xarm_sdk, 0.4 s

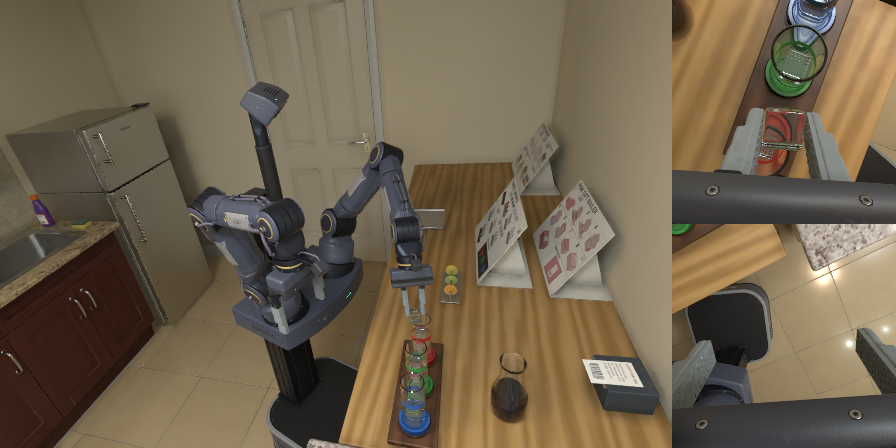R 402 -366 433, 0 0 -100, 0 -100 0, 110. L 511 -64 237, 24 -33 -91, -81 -59 0, 31. Base. Camera 908 -803 991, -57 67 -48, 80 59 -13
right.set_servo_cartesian([402.4, -365.9, 432.7, -180.0, -0.3, 0.0])
right.set_gripper_position(850)
left.set_servo_cartesian([511.4, -64.3, 237.1, 179.9, -23.9, -53.8])
left.set_gripper_position(240)
base.move(0.0, 0.0, 0.0)

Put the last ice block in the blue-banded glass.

right.set_servo_cartesian([402.5, -366.5, 432.5, -179.9, -0.2, 0.0])
left.set_servo_cartesian([554.1, -163.3, 235.5, 180.3, -23.9, -62.6])
left.set_gripper_position(201)
base.move(0.0, 0.2, 0.0)
